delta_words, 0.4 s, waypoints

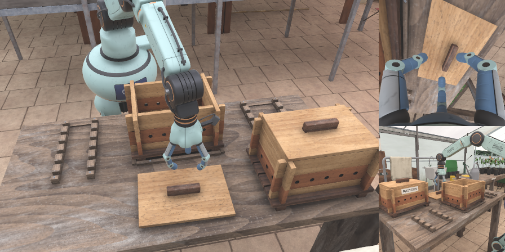R -10 650 624, 2 100 1, -5 2 -100, 66, tips 0 -41 147, 36 21 147, -35 20 146. Base. Camera 775, 0 64 77, 100 1 0

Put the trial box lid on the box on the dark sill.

R left 11 down 56 near 41 tipnear 1 ccw 11 open 1t500500500i500500500m500500500
